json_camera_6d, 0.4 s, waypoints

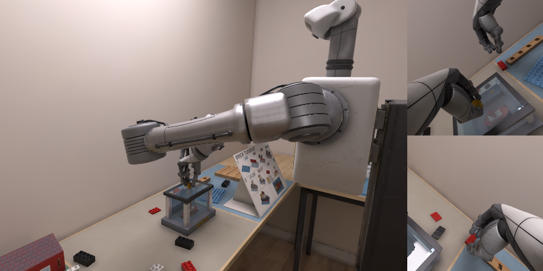R -69 143 1211, 0 99 10, -91 -5 41, 20, tips 16 33 134, 25 68 136, 7 69 135, -11 43 71. L -58 199 1047, -2 98 20, 81 14 -57, 15, tips 16 -34 135, 24 -65 136, 6 -66 137, -11 -41 64. Base. Camera 1387, 2 -98 -21
{"right": {"position": [-0.069, 0.143, 1.211], "rotation": [-0.412, 0.091, -0.906, -0.911, -0.046, 0.410], "gripper": 0.020, "thumb": [0.016, 0.033, 0.134], "index": [0.025, 0.068, 0.136], "middle": [0.007, 0.069, 0.135], "ring": [-0.011, 0.043, 0.071]}, "left": {"position": [-0.058, 0.199, 1.047], "rotation": [0.589, -0.150, 0.794, 0.808, 0.139, -0.572], "gripper": 0.015, "thumb": [0.016, -0.034, 0.135], "index": [0.024, -0.065, 0.136], "middle": [0.006, -0.066, 0.137], "ring": [-0.011, -0.041, 0.064]}, "base": [0.000, 0.000, 0.000]}

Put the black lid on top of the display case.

{"right": {"position": [-0.069, 0.143, 1.211], "rotation": [-0.412, 0.092, -0.906, -0.911, -0.045, 0.410], "gripper": 0.020, "thumb": [0.016, 0.033, 0.134], "index": [0.025, 0.068, 0.135], "middle": [0.007, 0.069, 0.135], "ring": [-0.011, 0.043, 0.071]}, "left": {"position": [-0.056, 0.207, 1.049], "rotation": [0.599, -0.141, 0.789, 0.800, 0.145, -0.582], "gripper": 0.001, "thumb": [0.019, -0.049, 0.131], "index": [0.024, -0.056, 0.133], "middle": [0.006, -0.060, 0.135], "ring": [-0.011, -0.041, 0.064]}, "base": [0.000, 0.000, 0.000]}
